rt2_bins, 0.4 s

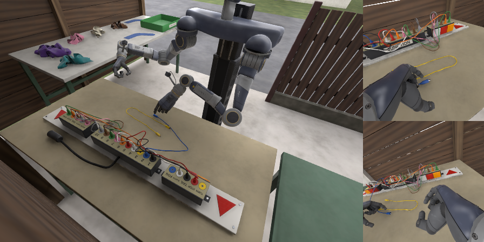R 397 -431 921, 8 82 -57, 100 -9 0, 11, tips 18 28 106, 18 65 108, 7 43 75, -10 41 66, -22 39 59. L 398 -137 831, -7 -46 -89, -100 -2 9, 49, tips 15 -3 125, 15 -91 125, 6 -44 75, -10 -41 66, -21 -39 59. Base. Camera 953 408 1482, -59 -41 -70, -61 79 6

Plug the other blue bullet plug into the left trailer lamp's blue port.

0 128 128 128 128 128 128 225 128 128 128 128 128 128 128 128 128 128 128 128 128 128 128 129 129 110 128 140 128 124 128 128 128 128 128 128 128 128 128 128 128 128 128 128 128 128 128 128
